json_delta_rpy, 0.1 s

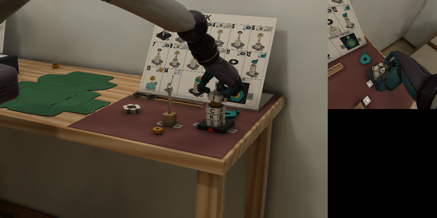R 419 -524 93, 29 30 -91, 41 -90 -16, 28, tips 16 18 107, 17 76 108, 6 45 63, -10 43 56, -22 42 51. Base. Camera -751 -866 465, 87 37 -32, 39 -92 1

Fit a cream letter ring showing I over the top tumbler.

{"arm": {"position": {"x": -0.2, "y": 0.6, "z": -1.1}, "rotation": {"roll": -0.4, "pitch": -0.3, "yaw": 0.0}, "grip": 0.13, "index": {"index_x": 0.1, "index_y": -1.6, "index_z": -1.0}}}
